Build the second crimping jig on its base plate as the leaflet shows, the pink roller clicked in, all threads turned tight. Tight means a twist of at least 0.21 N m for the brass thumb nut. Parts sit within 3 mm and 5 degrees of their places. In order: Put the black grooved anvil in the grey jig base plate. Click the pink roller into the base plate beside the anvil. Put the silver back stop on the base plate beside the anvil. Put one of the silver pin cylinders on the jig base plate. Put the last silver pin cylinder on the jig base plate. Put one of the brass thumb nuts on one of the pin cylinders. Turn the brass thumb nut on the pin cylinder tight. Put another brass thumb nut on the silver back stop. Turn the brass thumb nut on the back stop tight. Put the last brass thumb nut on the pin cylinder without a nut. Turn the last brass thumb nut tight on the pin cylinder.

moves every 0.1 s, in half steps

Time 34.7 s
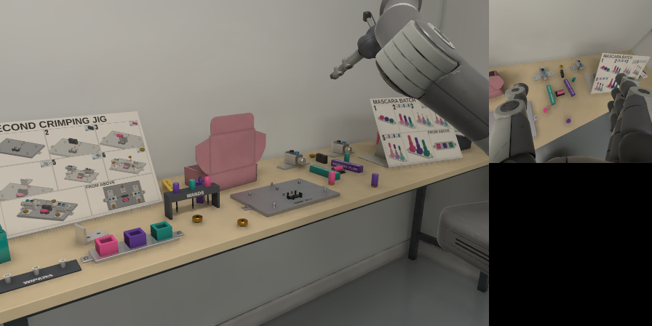C516 R591510564495555583597481518153t500408676i530590678m500590678r470590678e569502416

hold
Ri500503499r500503499
Ri500513494r500513494
Ri500521490r500521490
Ri500528482r500528482
Ri500521485r500521485
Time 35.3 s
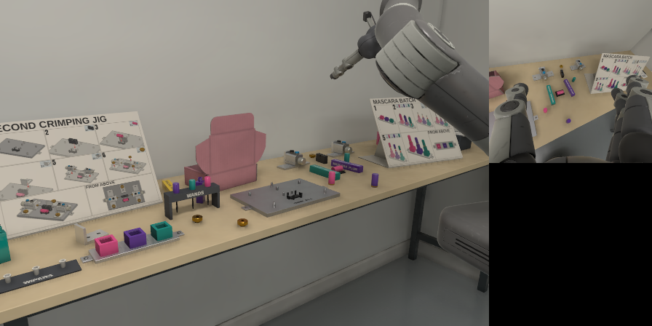C516 R591510564495555583597481518153t500408676i530606671m500590678r470606671e569502416

Ri500512490r500512490
hold
Ri500508494r500508494
Rt500501500i500507494m500499500r500507494
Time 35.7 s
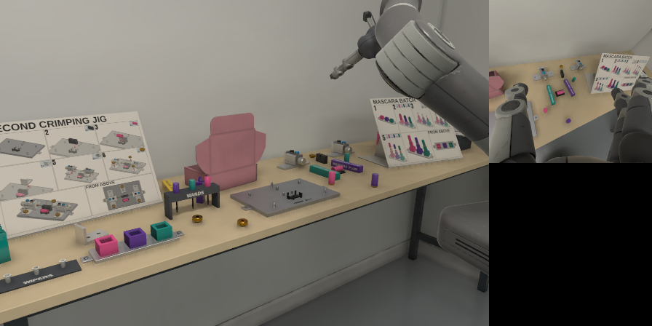C516 R591510564495555583597481518153t500407676i530619662m500590678r470619662e569502416

R522508488498510500500t500509500m500491500
R555520472494524500500t500512500m500488500
R575526463492530500500t500511500m500489500
R579526462490532501500t500509499m500490499
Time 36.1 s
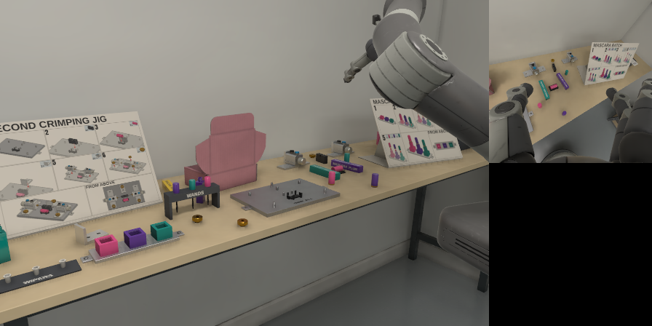C516 R601513559507558581598482504138t500418676i530624657m500579679r470624657e566508415

R581528463488534501500t500508499m500489499
R579530463488536501500t500507500m500489500
R579530462488536503500t500507500m500488500
R579530462490536502500t500507500m500488500
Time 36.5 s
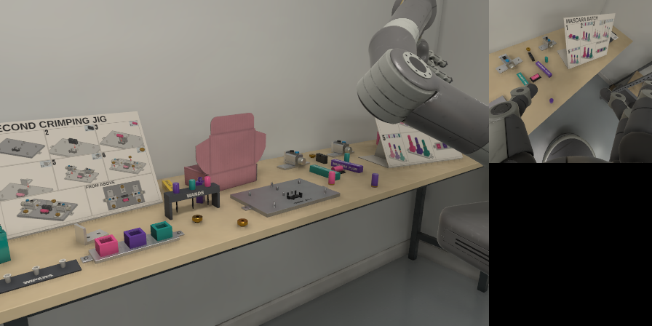C516 R619520550526565572597483480117t500426676i530624657m500566678r470624657e562514418

R579532462492536502500t500507500m500488500
R577534462493536504500t500508500m500490500
R579534463495536503500t500508500m500495500
R581532463494536501500t500509500m500497500
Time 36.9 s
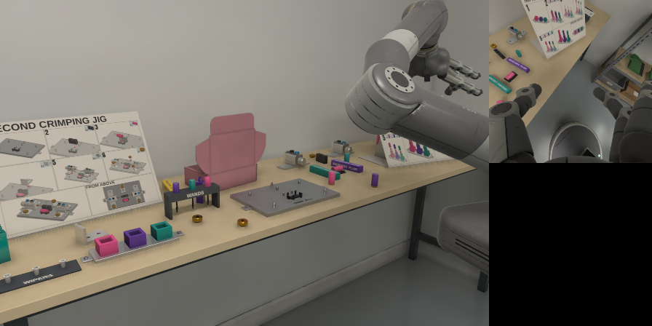C516 R637527541542568560588484456097t500434676i530624657m500554678r470624657e559520425

R581532461497534503500t500509500
R581532461499536502500t500506500
R583532461498536500500t500510500i500498501m500480498r500498501
R583530461498536500500t500501500i500500499m500499500r500500499
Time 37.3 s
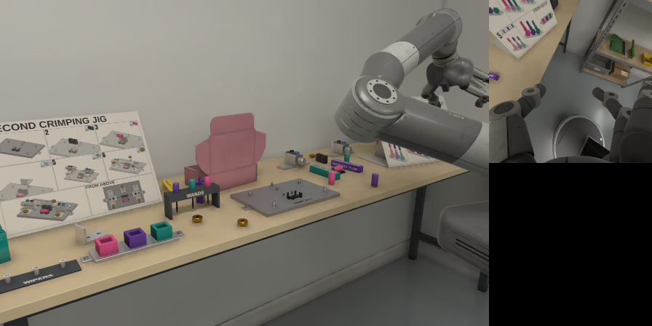C516 R653533533553570548576485437088t500441676i530624657m500553678r470624657e556526434

R585530460500536500500t500502499i500501499r500501499
R585530460500536502500t500502500m500504501
R585530460499534502500t500502500m500505500
R585530460498536500500
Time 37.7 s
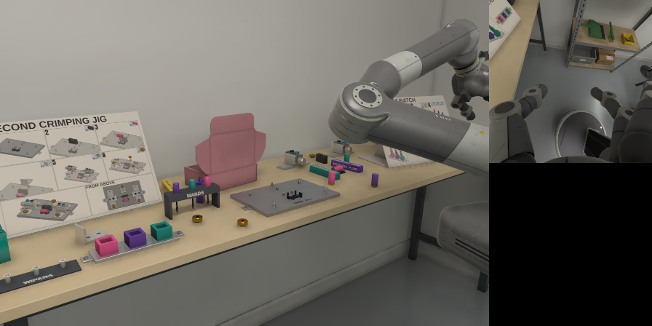C516 R672540524563571532556486418081t500445676i530625656m500549678r470625656e556529449

R585530462500536500500m500503500
R583530463500534502500
R585530462499534504500
R585530462499536504500
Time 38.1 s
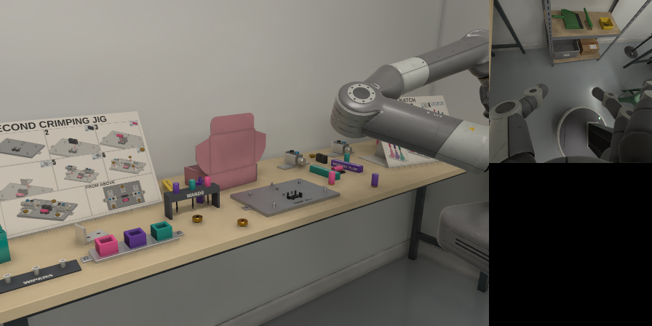C516 R691547515568572514533487407083t500446676i530625657m500552678r470625657e561529468

R561524472499526504500
R524510488500510502500
hold
hold
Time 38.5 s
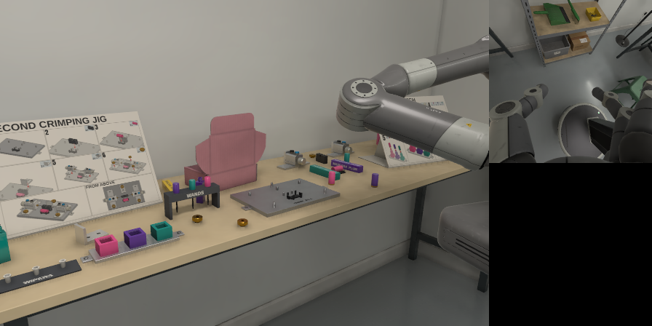C516 R702551509567574503519487403083t500446676i530625657m500552678r470625657e566528477

hold
hold
hold
B501500503
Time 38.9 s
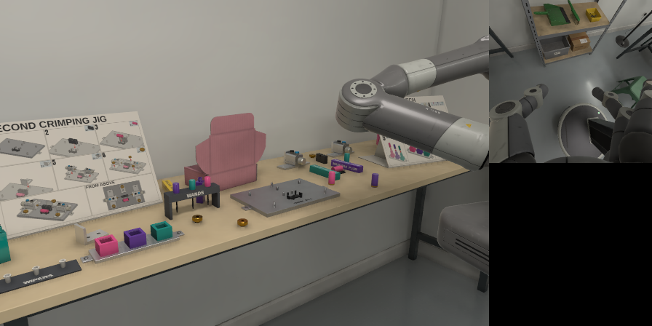C516 R701551510567574504519487403083t500446676i530625657m500552678r470625657e566529477

B503500509
R500500500 B505500515
B507500521
B510500527
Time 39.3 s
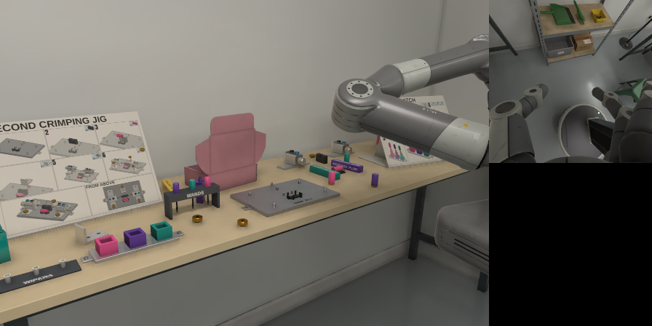C516 R696551514567574507524487404083t500446676i530625657m500552678r470625657e563529475

B512500532
B513500537
B514501542
B517501548
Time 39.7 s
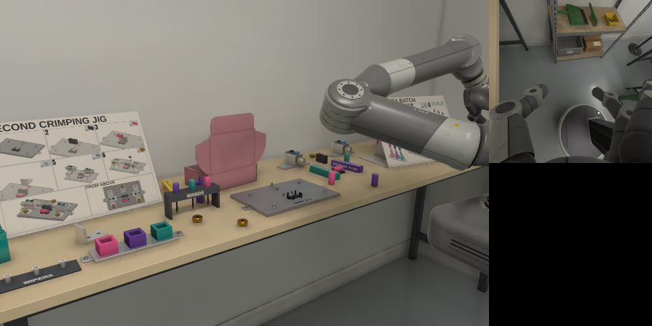C516 R684551523566574514534487407083t500446676i530625657m500552678r470625657e555529470

R498500500 B519501551
B520501556
B521501560
B523501564
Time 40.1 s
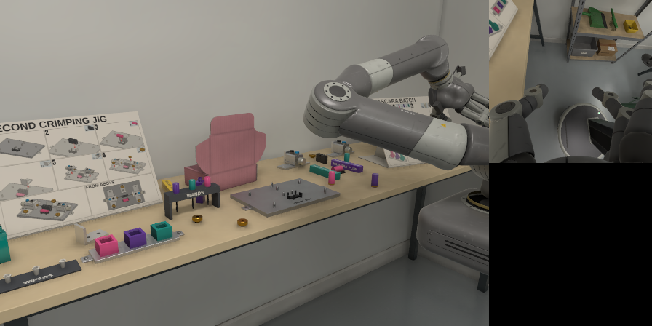C516 R660551536562574526551487415083t500446676i530625657m500552678r470625657e544529460

B524502568
R498500500 B525502572
B526502573
B527502575
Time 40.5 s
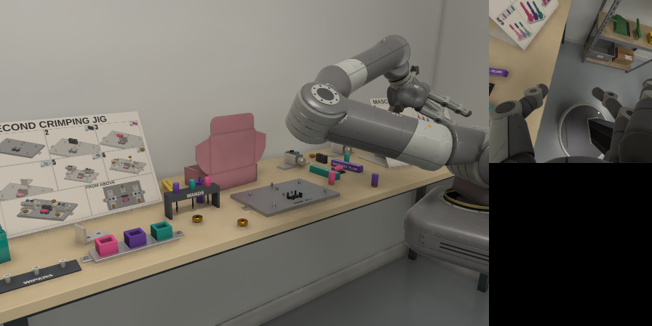C516 R629551545554574540569487429083t500446676i530625657m500552678r470625657e534529445

B528502578
B529502579
B529503582
B529503583
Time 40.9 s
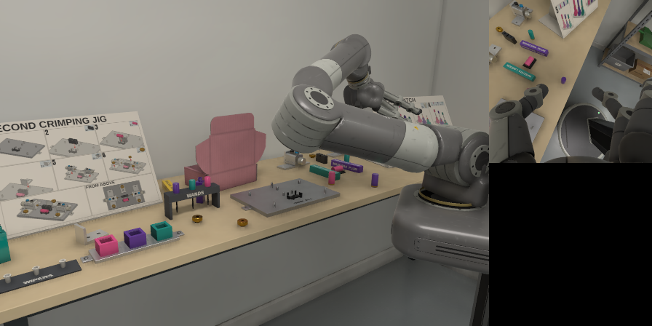C516 R593551546543574552585487449083t500446676i530625657m500552678r470625657e526529426

B530503582
B530503582
B529503583
B529503581
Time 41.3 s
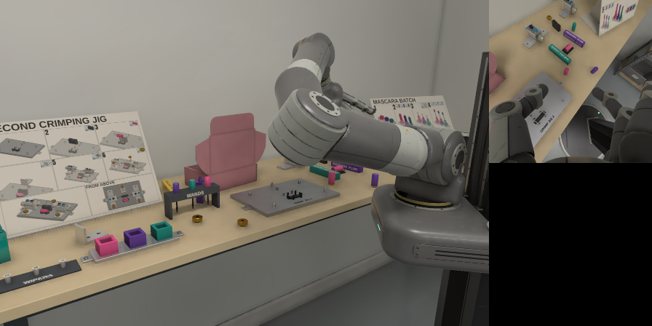C516 R557551538528574561595487472083t500446676i530625657m500552678r470625657e523529405

B529503580
B529503579
B528503577
B527503574
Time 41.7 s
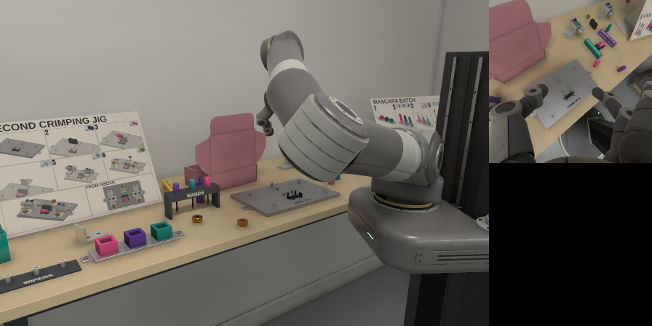C516 R526551522512574566599487496083t500446676i530625657m500552678r470625657e526529384

B526502572
B525502569
B523502567
B522502564
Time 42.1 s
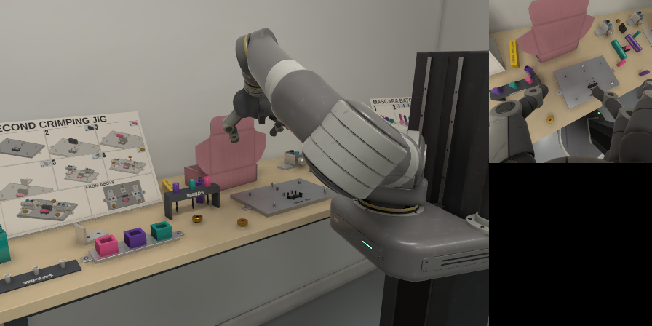C516 R505551504499574567598487515083t500446676i530625657m500552678r470625657e532529367

B521502560
B520502556
B518502551
R500500502 B516502546
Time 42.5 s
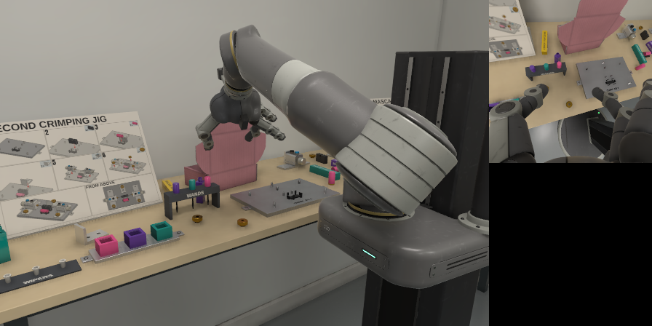C516 R487551482486574566593487534083t500446676i530625657m500552678r470625657e540529355

B514502540
B513502536
B511502531
B509501525
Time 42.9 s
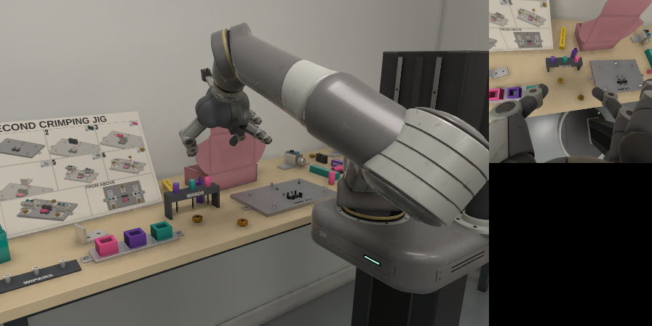C516 R479551469479574564589487544083t500446676i530625657m500552678r470625657e546529347

B507501520
R500500502 B505501516
R500500502 B503501511
hold
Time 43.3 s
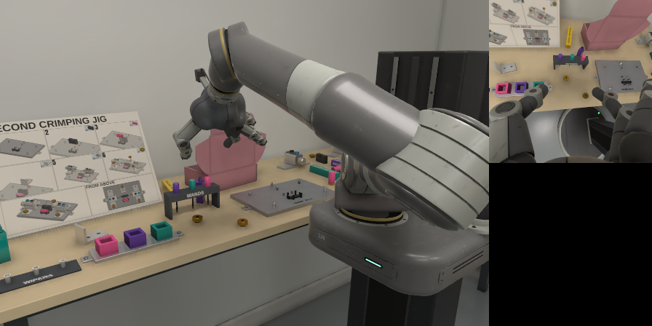C516 R477551465477574563587487547083t500446676i530625657m500552678r470625657e548529345

hold
hold
hold
B499500500
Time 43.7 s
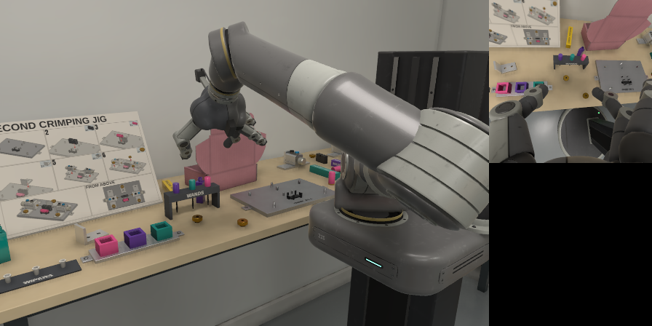C516 R477551465477574563587487547083t500446676i530625657m500552678r470625657e549529345

B495500499
B487500500
B477500503
B467500507
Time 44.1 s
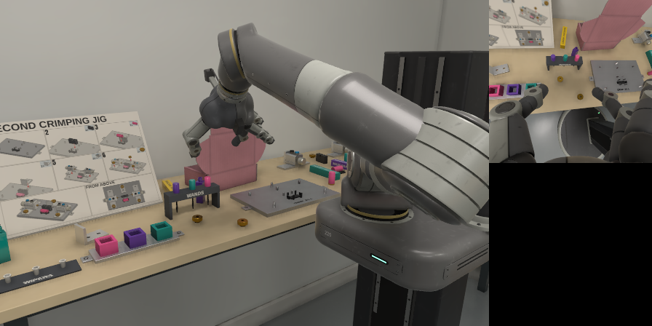C516 R482551470478574564588487546083t500446676i530625657m500552678r470625657e551529348

B459499509
B452499510
B445498508
B440498506
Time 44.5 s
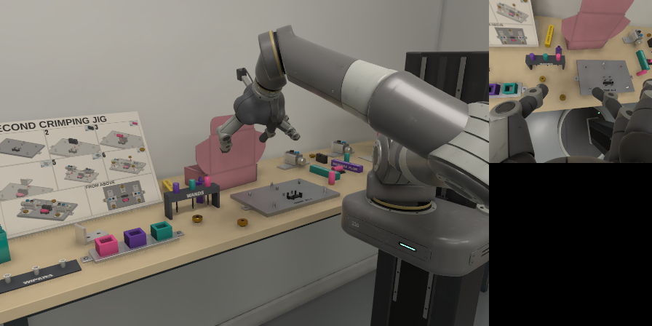C516 R502551482477574563587487547083t500446676i530625657m500552678r470625657e570529360

B436498504
B433498503
B433498502
B433498500
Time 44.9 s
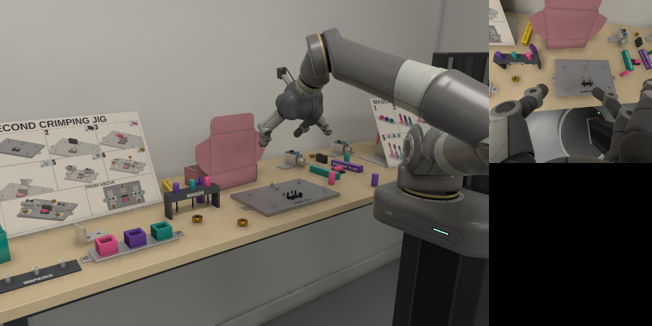C516 R523551497476574563587487547083t500446676i530625657m500552678r470625657e594529377

B435498499
B438499498
B443499497
B449499498
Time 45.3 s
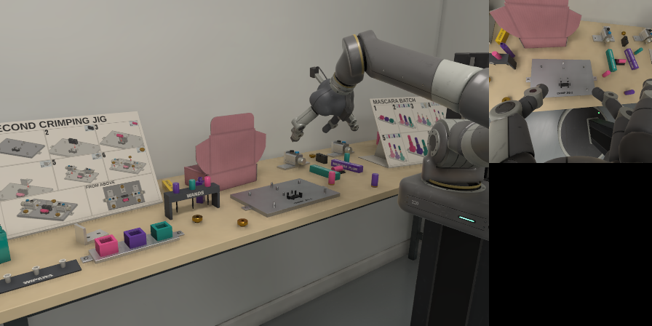C516 R545551513476574563587487548083t500446676i530625657m500552678r470625657e617529393

B456499499
B463499498
B472499498
B482499497
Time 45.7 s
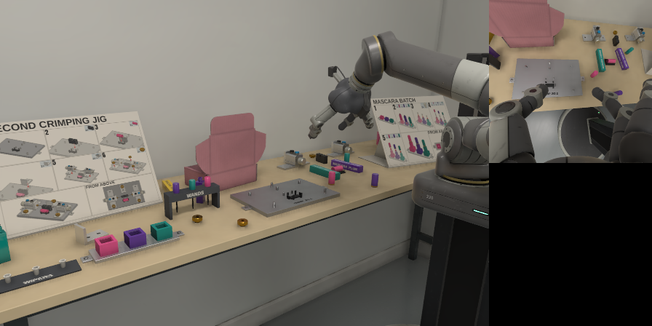C516 R560551523476574563587488548083t500446676i530625657m500552678r470625657e631529403

B491499498
hold
hold
hold
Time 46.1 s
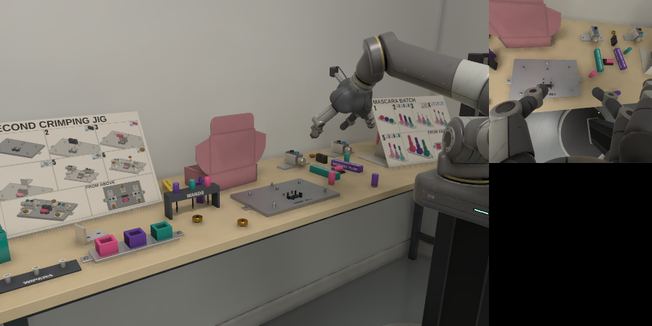C516 R560551525477574563587487547083t500446676i530625657m500552678r470625657e632529404

hold
hold
hold
hold
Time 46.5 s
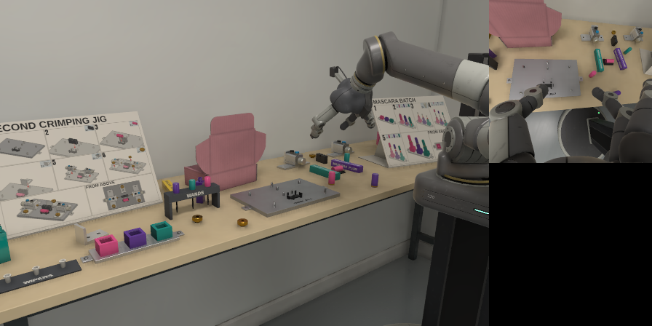C516 R560551524476574563587487547083t500446676i530625657m500552678r470625657e632529404

R506514542500516502500 B500500500
R511526586502532501500
R509532603502536501500
R513530600503536503500
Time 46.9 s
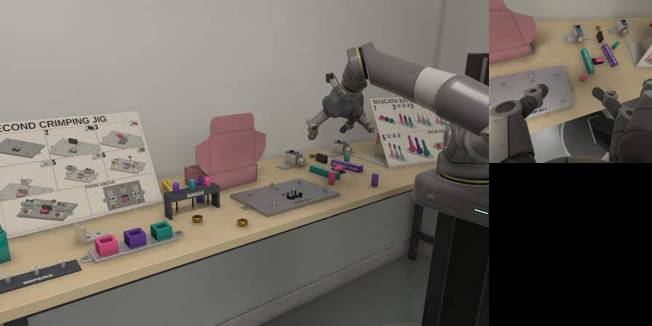C516 R563556542490573568596488526083t500446676i530625657m500552678r470625657e615531408

R516528597505536503500
R512528598504536501500
R510530598502536501500
R513530600503534503500
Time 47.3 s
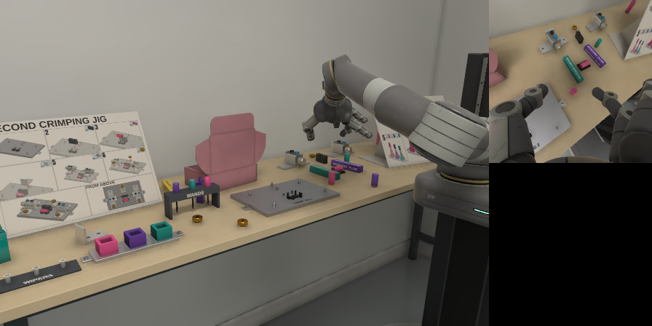C516 R566563564509572569599489498083t500446676i530625657m500552678r470625657e589535421

R513530600503534503500
R513530600502536501500
R510530598502536501500
R512530598500536502500
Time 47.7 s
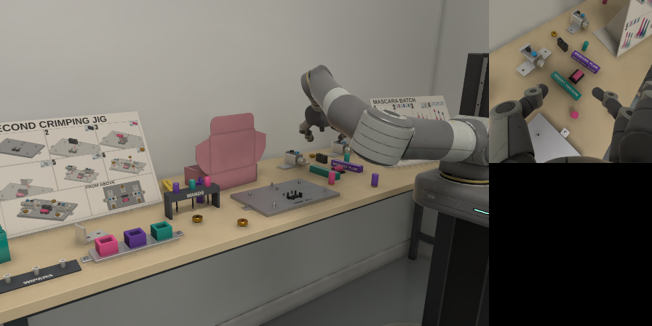C516 R569569583525571566596490474083t500446676i530625657m500552678r470625657e568540443

R515528599500534502500
R513528602500534502500
R513528600499534502500
R513530600499534502500
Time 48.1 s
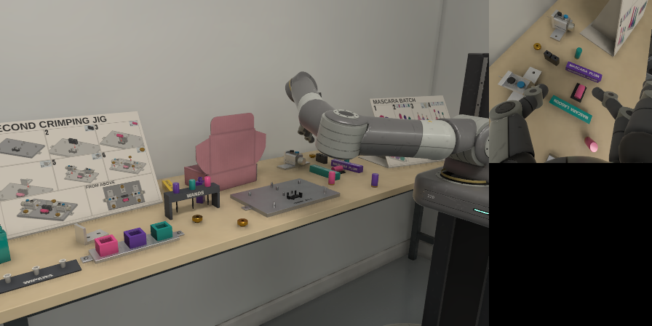C516 R573576608543572554583490446083t500446676i530625657m500552678r470625657e554545471

R515528599499534504500
R514530597499534504500
R512528598499534504500
R512530596500534506500
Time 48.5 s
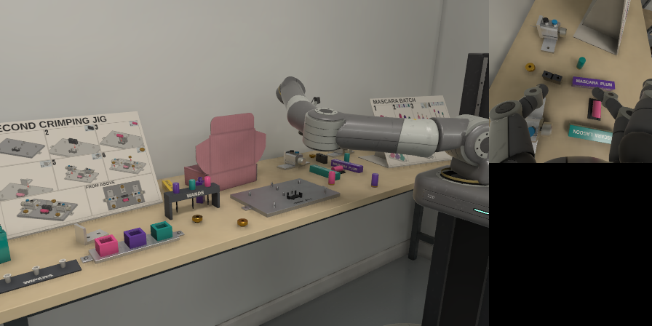C516 R576583630555574539565491425083t500446676i530625657m500552678r470625657e550548502

R512530590500532506500
R511530578499526504500
R507532560499520504500
R504534542501514504500
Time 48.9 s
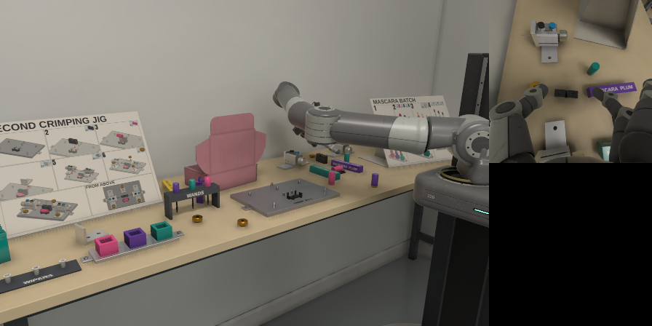C516 R578590645560576527549492413083t500446676i530625657m500552678r470625657e555550529

R503520520
R499506504500500502500
hold
hold
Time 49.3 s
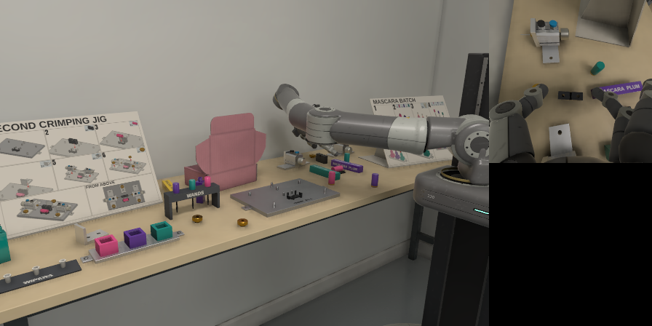C516 R578592647559576526548493412083t500446676i530625657m500552678r470625657e557551533

hold
hold
hold
R501504496t500504500m500496500
R500510494m500495500
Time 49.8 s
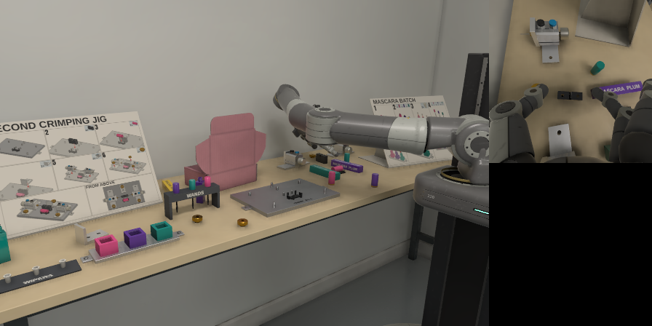C516 R579592647559576526548493413082t500446676i530625657m500551678r470625657e556551532

R500518492t500505500
R500528492t500505500m500495500
R500534494t500505500m500495500e498528492
R501534498t500505500m500495500
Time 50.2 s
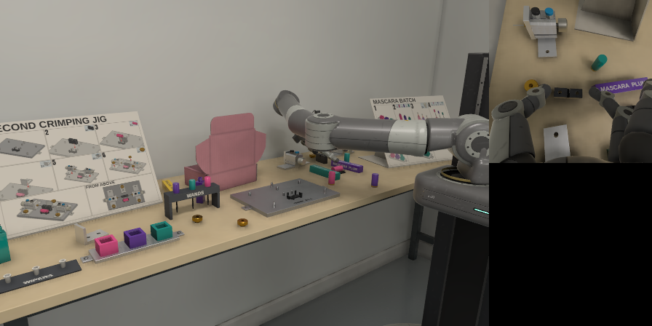C516 R579598645559576526548493413071t500451676i530625657m500546678r470625657e556555530

R500528500t500505500m500495500
R500518500t500505500m500495500
R500508500t500505500m500495500
R500504500t500505500m500495500
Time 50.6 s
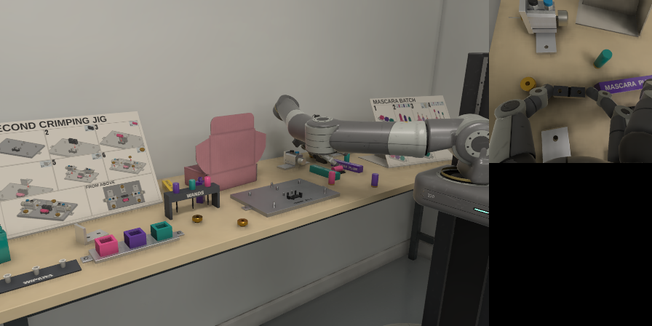C516 R579602645559576526548493413061t500456676i530625657m500540678r470625657e556558530

Rt500505500m500495500
R500502498t500501500m500495500
Rm500495500
Rt500504499m500496499
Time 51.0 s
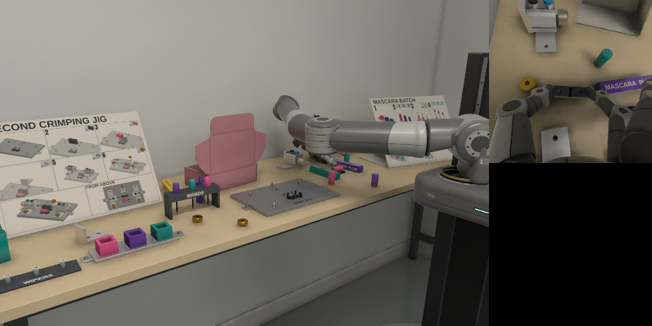C516 R579603645559576526548493413054t500458676i530625657m500536678r470625657e556558530

Rt500510498i500495504m500488497r500496504
Rt500516496i500493506m500480494r500493506
Rt500518496i500493506m500477493r500493506
R500496500i500492506m500476493r500492506
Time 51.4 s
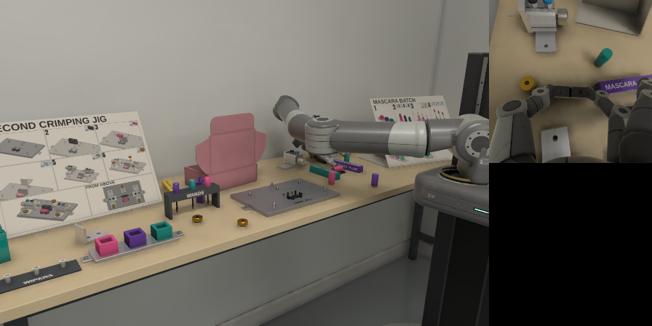C516 R579603645559576526548493413050t500461676i530619662m500534678r470618662e556558530

R499478494502496500500i500492506r500492506
R496456484502492500500i500492506r500492506
R487444464502484500500i500492505r500492505
R479444448501476498500i500492505r500492505
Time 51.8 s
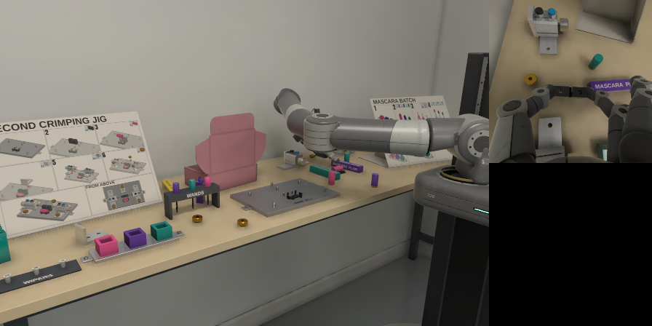C516 R576594640556576532556494417050t500461676i530609669m500534678r470609669e553554523

R471450435501470498500i500492505r500493505
R469458427501466498500i500492505r500492504
R468466423501464498500i500492504r500495503e492494378
R468472421503466495500i500495502r500500499e500496385
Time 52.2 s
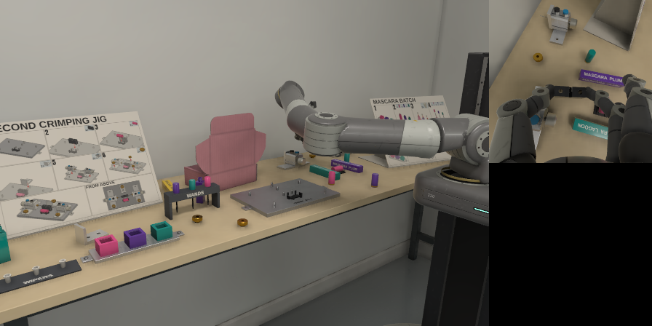C516 R569585624547575548576494435050t500461676i530599675m500534678r470601674e550550498

R467478420503466495500i500497501r500498501e509492380
R464482416501466498500i500496501e517490380
R463484412500466500500r500495502
R463488410500466500500
